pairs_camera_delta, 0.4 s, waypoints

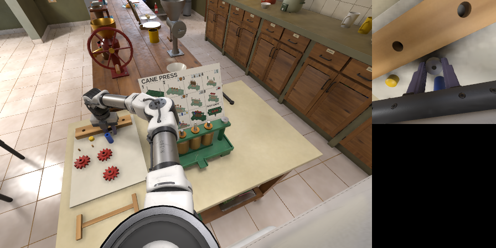R -386 42 830, -4 67 74, 99 -8 12, 29. Base. Head -22 49. Camera 679, 0 -66 -75

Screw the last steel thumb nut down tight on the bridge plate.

position x=+4 y=-19 z=-26 rotation rx=+0.5 ry=-1.3 rz=-1.5 grip=-29 | base forward=+0 left=+0 turn_left=+0.0
